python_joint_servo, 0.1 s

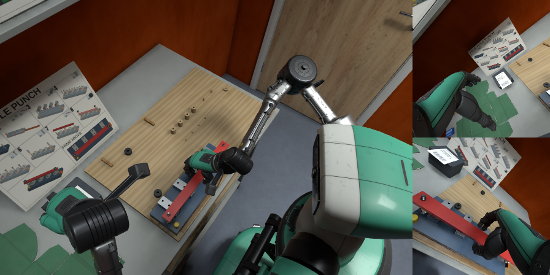R joints 119 26 -102 124 66 -83 101, 426 13 949, 0 0 -100, 100 0 0, 41, tips 14 18 124, 23 75 125, 6 74 126, -10 41 60, -22 40 54. L joints 103 60 -41 96 75 -110 26, 491 339 1221, 0 0 -100, -100 0 0, 96, tips 15 12 123, 21 -106 124, 4 -106 125, -13 -107 122, -28 -104 102. Torso joints 207. Base. Camera 228 393 1813, 25 -50 -83, -83 -55 8
right.servo_j([2.075, 0.462, -1.779, 2.171, 1.144, -1.454, 1.767])
right.gripper.move(0.041)
right.move_thumb(0.014, 0.018, 0.124)
right.move_index(0.023, 0.075, 0.125)
right.move_middle(0.006, 0.074, 0.126)
right.move_ring(-0.010, 0.041, 0.060)
right.move_little(-0.022, 0.040, 0.054)
left.servo_j([1.805, 1.050, -0.711, 1.675, 1.315, -1.926, 0.457])
left.gripper.move(0.096)
left.move_thumb(0.015, 0.012, 0.123)
left.move_index(0.021, -0.106, 0.124)
left.move_middle(0.004, -0.106, 0.125)
left.move_ring(-0.013, -0.107, 0.122)
left.move_little(-0.028, -0.104, 0.102)
torso.move(0.207)
base.move(0.000, 0.000, 0.000)

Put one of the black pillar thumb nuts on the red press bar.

right.servo_j([2.078, 0.462, -1.774, 2.169, 1.151, -1.457, 1.763])
right.move_thumb(0.015, 0.019, 0.124)
right.move_index(0.024, 0.075, 0.125)
right.move_middle(0.006, 0.075, 0.126)
right.move_ring(-0.010, 0.041, 0.064)
right.move_little(-0.021, 0.040, 0.057)
